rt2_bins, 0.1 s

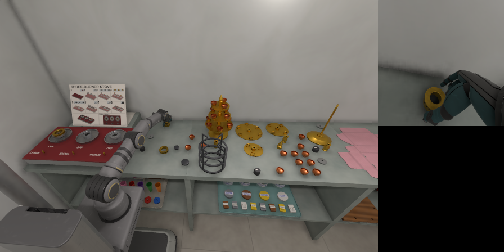R 743 -121 882, 17 30 -94, 87 -50 0, 44, tips 13 1 104, 13 78 106, 5 37 63. Base. Camera -304 -417 1678, 78 9 -61, 8 -100 -4

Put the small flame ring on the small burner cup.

0 128 128 128 128 128 128 117 128 128 128 128 128 128 128 128 128 128 128 128
